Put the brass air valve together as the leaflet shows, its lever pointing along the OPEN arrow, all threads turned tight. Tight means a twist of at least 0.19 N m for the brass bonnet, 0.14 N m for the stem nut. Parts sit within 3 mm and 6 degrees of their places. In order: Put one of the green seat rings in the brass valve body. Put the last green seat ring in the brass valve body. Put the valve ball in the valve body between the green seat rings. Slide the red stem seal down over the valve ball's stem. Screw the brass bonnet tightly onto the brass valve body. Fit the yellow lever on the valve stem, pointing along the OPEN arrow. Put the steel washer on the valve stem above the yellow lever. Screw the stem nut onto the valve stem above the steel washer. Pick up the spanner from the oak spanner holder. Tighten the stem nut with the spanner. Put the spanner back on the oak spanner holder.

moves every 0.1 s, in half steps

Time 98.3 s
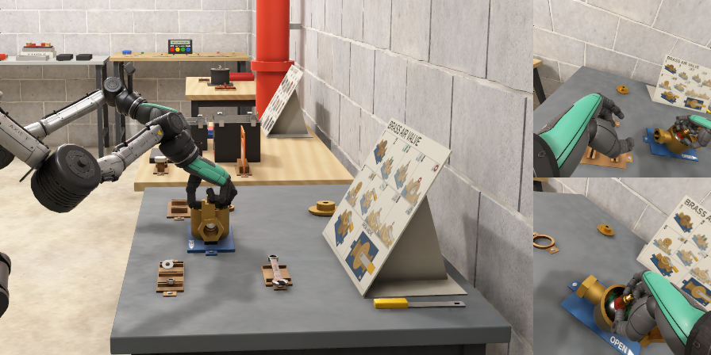C512 R469620718496599516597500525017t517525606i517572607m506543574r490540566l479539559e413583626 L444591780534560428409500458025t515481624i515425625m506456574r490460566l479461559e337593767

Rt499490500i499504500
Rt499495501i499503501
R499504498t499503499i500497500m500500499r500500499l500500499
R499500498t500507499i501494499m500500497r500500497l500500497
R499494498t500507499l501500497
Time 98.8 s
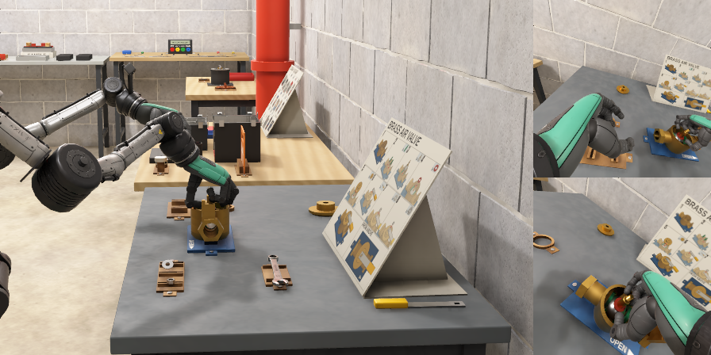C512 R469620718496599515597500525020t516523606i517572607m506543573r490540565l479539558e413583626 L444591780534560428409500458025t515481624i515425625m506456574r490460566l479461559e337593767

R499490498m500500497r500500497l501501497
R500492500t500503500i500498500m500500497r500500497l501501498
R500496500t500496501i499502502m500500504r500500502l500500502
Rr500501503l500500502
Rr500501503l500500502
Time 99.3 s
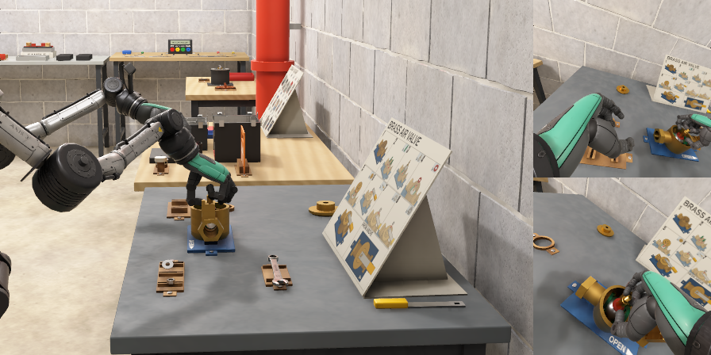C512 R469618718496599515597500525016t517525606i517570607m506543572r490540563l479540557e413582626 L445591780534560428409500458025t515481624i515425625m506456574r490460566l479461559e337593767

Ri500501500r500500502l500500502
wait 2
Rt500501500i500499500l500499501
R500496500t501505499i501495499m500500499r500500499l500499500
R500478500500498500500t500502500i500498500r499500500
R500456500t500503499i500497499
